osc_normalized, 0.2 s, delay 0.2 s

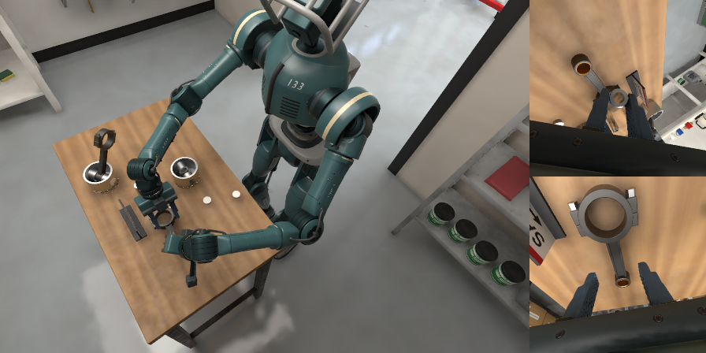R 567 37 946, 1 35 -94, -100 -2 -2, 55. L 592 148 992, 25 -54 -80, 70 -47 54, 23. Base. Camera 617 522 1876, -37 -40 -84, -80 59 7

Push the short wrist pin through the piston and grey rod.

[0.001, 0.002, -0.028, 0.000, 0.000, 0.000, -0.01, -0.107, 0.043, -0.005, -0.076, 0.136, 0.089, 1.00, 0.000, 0.000, 0.000]
